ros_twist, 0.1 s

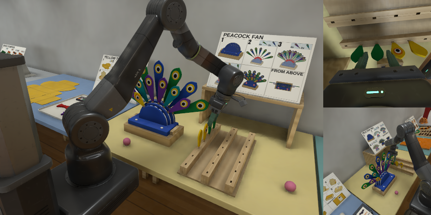R 549 -253 119, -1 24 -97, -100 -1 1, 54. Base. Camera -319 -504 557, 79 47 -40, 53 -85 3

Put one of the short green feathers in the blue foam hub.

twist: {linear: {x: 0.000, y: 0.004, z: -0.018}, angular: {x: 0.00, y: 0.00, z: 0.00}}
gripper: {position: 0.054}
cmd_vel: {linear: {x: 0.000, y: 0.000}, angular: {z: 0.00}}
